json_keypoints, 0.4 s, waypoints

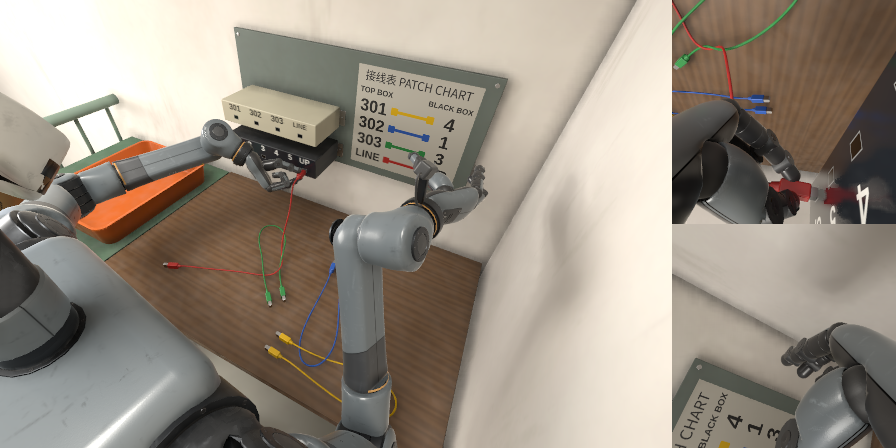R 587 -167 437, 84 54 2, 53 -81 -23, 96, tips 17 -13 122, 29 106 123, 6 107 125, -18 107 121. L 627 219 234, 74 -67 -3, 33 33 88, 0, tips 14 -36 122, 24 -57 125, 6 -45 64, -14 -42 57. Base. Camera 81 -277 733, 61 40 -68, 58 -81 5
{"right": {"points": [486.5, -232.1, 434.6, 556.4, -119.7, 450.3, 618.0, -214.1, 423.1], "thumb": [16.8, -12.7, 121.9], "index": [29.1, 106.0, 123.5], "middle": [5.6, 107.0, 124.6], "ring": [-18.0, 106.8, 121.1]}, "left": {"points": [538.2, 299.7, 237.3, 630.2, 222.1, 243.0, 623.5, 215.5, 225.4], "thumb": [14.3, -36.3, 121.9], "index": [24.4, -56.6, 124.6], "middle": [5.6, -44.9, 64.4], "ring": [-13.5, -42.5, 57.3]}, "base": [0.0, 0.0, 0.000]}

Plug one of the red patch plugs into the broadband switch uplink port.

{"right": {"points": [487.4, -232.3, 434.4, 557.4, -120.0, 450.1, 618.9, -214.4, 422.8]}, "left": {"points": [544.7, 298.6, 238.7, 636.9, 221.3, 244.9, 630.3, 214.6, 227.2], "thumb": [23.3, -66.3, 107.0], "index": [22.4, -23.0, 104.9], "middle": [5.6, -44.9, 63.2], "ring": [-13.5, -42.5, 56.3]}, "base": [-0.2, 0.0, 0.000]}
